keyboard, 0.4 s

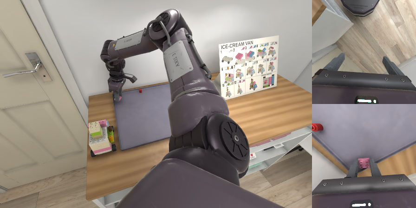R -203 514 600, -12 99 2, -19 0 -98, 31. L -440 405 39, 0 100 0, -45 0 -89, 110. Base. Head -63 43. Camera 545, 0 69 73, 100 0 0

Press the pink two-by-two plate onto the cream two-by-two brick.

R> a2 r66 s33 q6 x30
